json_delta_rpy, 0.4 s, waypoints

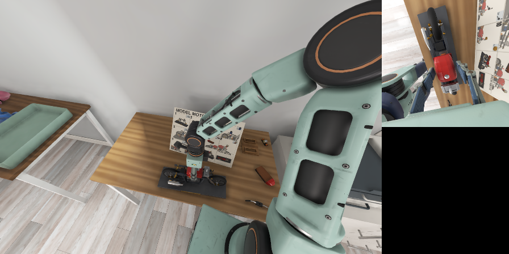R 250 250 173, 0 -1 -100, 97 23 0, 66. Base. Camera -8 165 804, 60 25 -76, 38 -92 0

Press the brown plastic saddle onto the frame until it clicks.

{"arm": {"position": {"x": 14.3, "y": -27.2, "z": 42.0}, "rotation": {"roll": 0.0, "pitch": -0.1, "yaw": -3.9}, "grip": 0.53}, "base": {"forward": -0.1, "left": -0.1, "turn_left": 0.0}}
